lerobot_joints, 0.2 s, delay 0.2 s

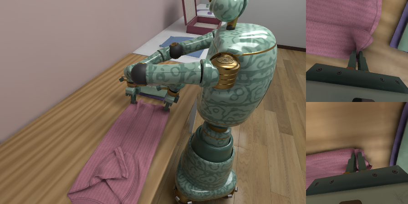R joints 82 -19 -101 31 113 -88 77, 533 91 27, -1 1 -100, 2 -100 -1, 8. L joints 95 18 -126 130 75 -86 151, 319 84 28, 24 1 -97, 3 -100 -1, 7. Torso joints 319. Base. Camera 104 914 725, 27 -75 -61, -94 -35 2
{"right_j1.pos": 82.0, "right_j2.pos": -19.2, "right_j3.pos": -101.0, "right_j4.pos": 31.3, "right_j5.pos": 113.3, "right_j6.pos": -88.4, "right_j7.pos": 76.8, "right_grip.pos": 7, "left_j1.pos": 95.0, "left_j2.pos": 17.9, "left_j3.pos": -126.0, "left_j4.pos": 130.2, "left_j5.pos": 74.9, "left_j6.pos": -86.4, "left_j7.pos": 150.9, "left_grip.pos": 6, "t1.pos": 318.8, "forward.pos": 0.0, "left.pos": 0.0, "turn_left.pos": 0.0}

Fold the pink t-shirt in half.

{"right_j1.pos": 83.3, "right_j2.pos": -17.8, "right_j3.pos": -100.3, "right_j4.pos": 34.0, "right_j5.pos": 114.1, "right_j6.pos": -89.8, "right_j7.pos": 78.4, "right_grip.pos": 4, "left_j1.pos": 96.6, "left_j2.pos": 17.9, "left_j3.pos": -125.1, "left_j4.pos": 131.4, "left_j5.pos": 76.8, "left_j6.pos": -86.7, "left_j7.pos": 151.1, "left_grip.pos": 6, "t1.pos": 318.9, "forward.pos": 0.0, "left.pos": -0.1, "turn_left.pos": 0.0}
